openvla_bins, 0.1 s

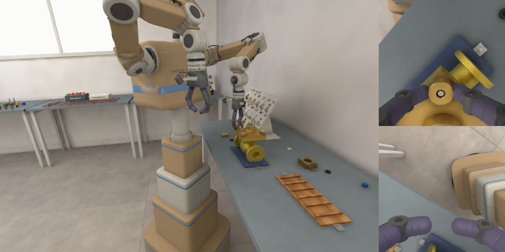R 32 -46 680, 5 94 34, -61 -24 76, 18, tips 0 -18 131, 0 17 131. L 249 -2 995, 5 94 34, 60 -29 74, 20, tips 0 18 145, 0 -19 146. Base. Camera 504, -5 -94 -34

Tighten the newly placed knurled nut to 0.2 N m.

128 128 128 128 128 128 37 128 128 128 128 128 128 128 129 128 130 165 141 11 128 130 129 128 127 129 128 128 128
